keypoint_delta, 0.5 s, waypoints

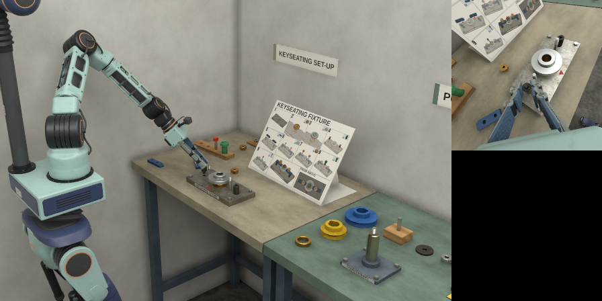R -98 909 2039, 64 77 -7, -11 0 -99, 21. Base. Camera 988, 0 39 92, 100 1 0

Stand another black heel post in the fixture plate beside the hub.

R500507500499500492501500511 B500500500
